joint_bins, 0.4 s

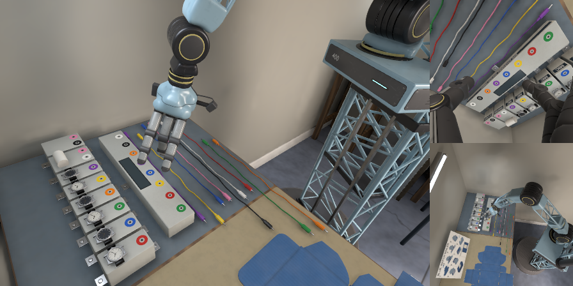R joints -15 45 -8 108 5 19 -62, 724 84 175, 15 -5 -99, 38 93 1, 91, tips 0 -64 176, 30 125 157, 0 51 178, -30 125 157. Torso joints 694. Base. Camera 756 662 612, -22 -76 -61, -97 21 9

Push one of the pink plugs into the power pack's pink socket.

152 138 125 128 131 105 132 103 128 136 128 128 128 128 128 117 115 128 128 128 128 128 128 128
